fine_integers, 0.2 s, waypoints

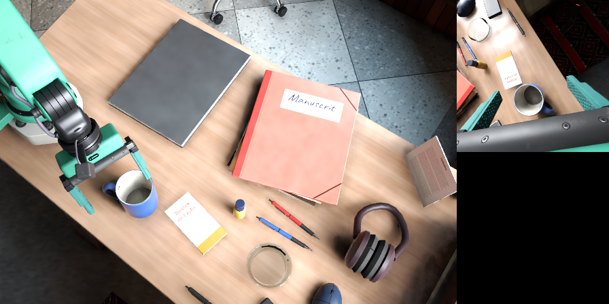R 345 -74 893, 43 -9 -90, -33 -94 -6, 110. Camera 696 -205 1724, -25 35 -90, 80 60 1
34519,-7366,89297,29973,-5330,7102,11000

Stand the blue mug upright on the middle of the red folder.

32224,-4371,84753,30458,-4315,6407,11000
